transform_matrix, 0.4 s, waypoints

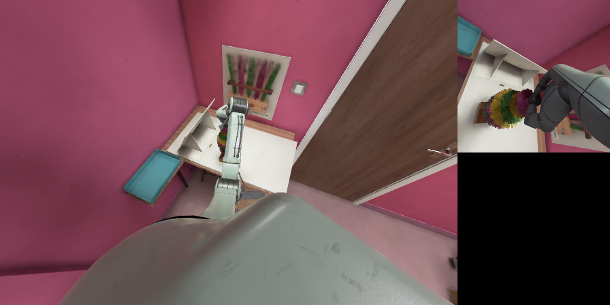R 499 -521 366, -4 -22 -97, 98 -19 0, 13, tips 22 33 129, 23 77 131, 8 53 79, -14 50 70. Base. Head -49 55. Camera 77 -55 997, 38 -43 -82, -75 -66 0
matrix: 0.187 0.981 -0.043 0.499 0.956 -0.192 -0.223 -0.521 -0.227 0.001 -0.974 0.366; gripper: 0.013; thumb: 0.022 0.033 0.129; index: 0.023 0.077 0.131; middle: 0.008 0.053 0.079; ring: -0.014 0.050 0.070
base: 0.000 0.000 0.000
head: -0.855 0.961

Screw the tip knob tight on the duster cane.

matrix: 0.188 0.981 -0.043 0.499 0.955 -0.192 -0.224 -0.521 -0.228 0.001 -0.974 0.366; gripper: 0.020; thumb: 0.022 0.029 0.129; index: 0.022 0.084 0.131; middle: 0.008 0.053 0.087; ring: -0.014 0.049 0.077
